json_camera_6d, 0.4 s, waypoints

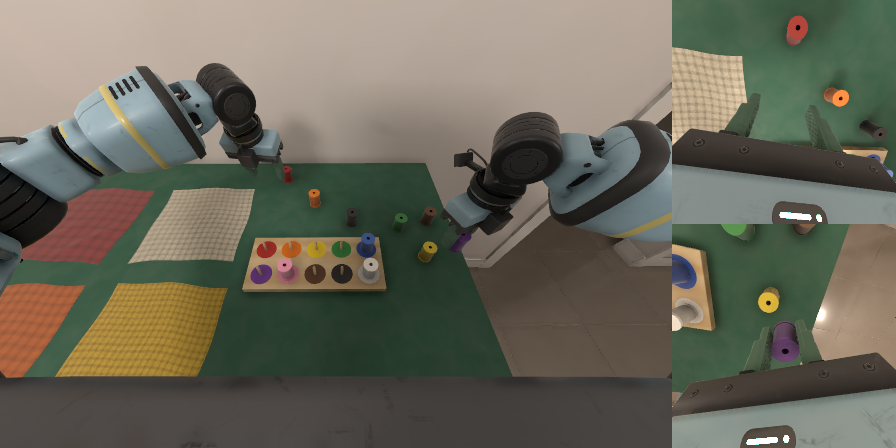R 243 30 455, 0 61 79, 91 -32 25, 30. L -171 -127 556, 3 40 92, 99 12 -9, 61. Base. Head 0 52. Camera 479, 0 -62 -79
{"right": {"position": [0.243, 0.030, 0.455], "rotation": [-0.408, -0.724, 0.557, 0.913, -0.322, 0.250], "gripper": 0.030}, "left": {"position": [-0.171, -0.127, 0.556], "rotation": [0.145, -0.911, 0.387, 0.989, 0.119, -0.089], "gripper": 0.061}, "base": [0.000, 0.000, 0.000], "head": [0.001, 0.906]}

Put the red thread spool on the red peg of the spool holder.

{"right": {"position": [0.243, 0.030, 0.455], "rotation": [-0.408, -0.725, 0.555, 0.913, -0.323, 0.249], "gripper": 0.028}, "left": {"position": [-0.151, -0.162, 0.678], "rotation": [0.108, -0.967, 0.232, 0.993, 0.094, -0.068], "gripper": 0.061}, "base": [0.000, 0.000, 0.000], "head": [0.001, 0.906]}
